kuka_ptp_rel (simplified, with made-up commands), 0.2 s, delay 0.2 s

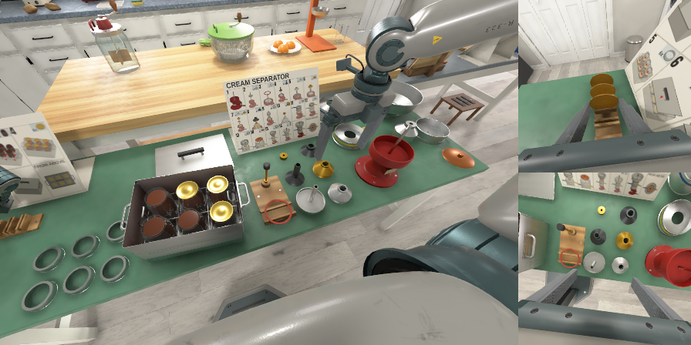R joints -26 124 21 133 -72 63 -127, 421 -362 260, 0 0 -100, 0 -100 0, 128. L joints 85 52 -123 64 -125 73 -59, 639 743 50, 0 74 -67, 100 0 0, 66. Torso joints 696. Base. Camera 126 -23 654, 58 -20 -79, -32 -95 0

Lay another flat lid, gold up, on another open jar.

R: PTP_REL {A1 0.11, A2 -0.01, A3 0.01, A4 -0.03, A5 0.12, A6 0.09, A7 -0.08}
L: PTP_REL {A1 5.03, A2 3.24, A3 1.28, A4 8.65, A5 4.66, A6 4.05, A7 0.20}
L: GRIP(56.0)
SET_torso({t1 -0.8})
